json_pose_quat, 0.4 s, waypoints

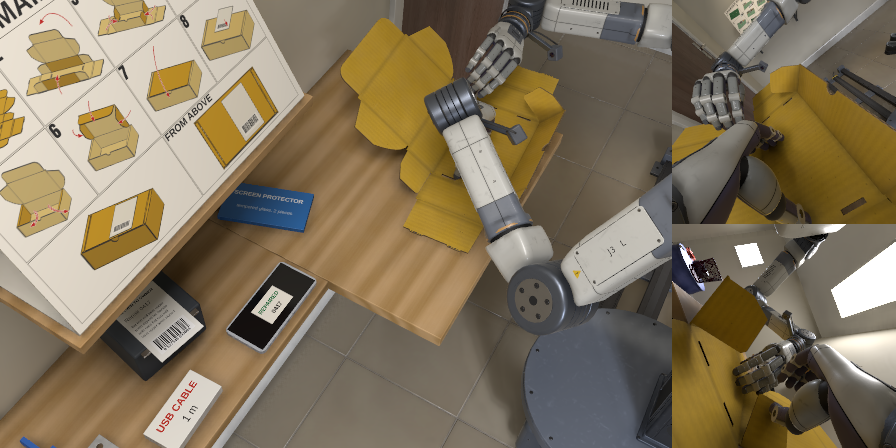R 496 -65 885, 28 81 -51, -47 58 66, 29, tips 15 25 124, 21 70 125, 4 69 125, -12 70 122, -27 72 109. L 453 35 835, 1 -3 -100, -3 100 -3, 96, tips 15 11 123, 21 -104 125, 4 -105 125, -13 -105 122, -28 -102 104. Base. Camera 177 942 1809, 32 -52 -79, -85 -52 0
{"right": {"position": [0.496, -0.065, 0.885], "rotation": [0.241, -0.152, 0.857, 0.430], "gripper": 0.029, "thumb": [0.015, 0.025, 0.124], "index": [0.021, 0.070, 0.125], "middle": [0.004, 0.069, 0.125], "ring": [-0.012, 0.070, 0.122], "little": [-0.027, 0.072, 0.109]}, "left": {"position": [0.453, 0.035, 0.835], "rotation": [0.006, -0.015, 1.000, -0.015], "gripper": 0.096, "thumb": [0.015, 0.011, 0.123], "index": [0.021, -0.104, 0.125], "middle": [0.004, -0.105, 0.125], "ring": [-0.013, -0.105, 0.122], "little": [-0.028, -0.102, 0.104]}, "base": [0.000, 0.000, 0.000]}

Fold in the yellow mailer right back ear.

{"right": {"position": [0.491, -0.071, 0.891], "rotation": [0.241, -0.151, 0.857, 0.431], "thumb": [0.016, 0.025, 0.125], "little": [-0.027, 0.072, 0.110]}, "left": {"position": [0.451, 0.038, 0.823], "rotation": [0.001, -0.009, 1.000, -0.009], "gripper": 0.085, "thumb": [0.012, 0.005, 0.124], "index": [0.021, -0.103, 0.125], "middle": [0.006, -0.097, 0.126], "little": [-0.028, -0.103, 0.103]}}
